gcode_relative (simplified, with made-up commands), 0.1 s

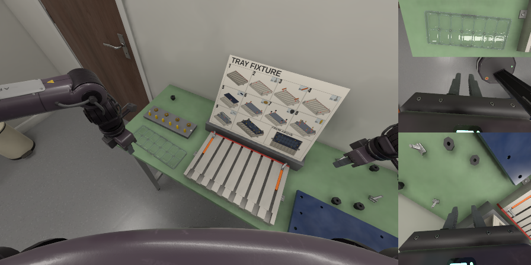R 389 -525 119, 15 6 -99, -33 95 0, 32. L 436 264 137, 0 0 -100, -57 -82 0, 18. Base. Head 0 54. Camera 128 -2 670, 59 0 -81, 0 -100 0

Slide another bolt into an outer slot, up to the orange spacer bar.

T1 G91 G1 X12.2 Y-18.6 Z-0.3 A0.0 B-0.8 C-11.8 S31.8
